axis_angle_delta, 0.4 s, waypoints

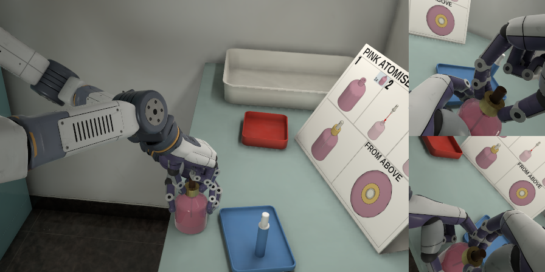R 664 16 899, 0 0 -100, 85 53 0, 22, tips 16 29 124, 24 66 125, 6 66 125, -10 42 57, -22 41 52. L 665 15 849, 12 -87 -47, -99 -13 0, 58, tips 16 -10 125, 24 -83 125, 6 -84 125, -10 -43 56, -22 -42 51. Camera 729 -658 1449, -5 84 -54, 100 9 4

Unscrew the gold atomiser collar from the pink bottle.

right position: 0.0 0.0 0.2; rotation: 0.84 -0.40 -0.37 0.1; gripper: 2.0; thumb: 0.0 -0.1 0.0; index: 0.0 0.1 0.0; middle: 0.0 0.1 0.0; ring: 0.0 0.1 0.0; little: 0.0 0.0 0.1
left position: 0.0 -0.1 -0.2; rotation: 0.56 0.63 0.54 0.2; gripper: 4.3; thumb: 0.0 -2.3 -0.3; index: -0.2 1.1 -0.1; middle: 0.0 1.1 -0.2; ring: 0.0 0.0 0.0; little: 0.1 0.1 0.0
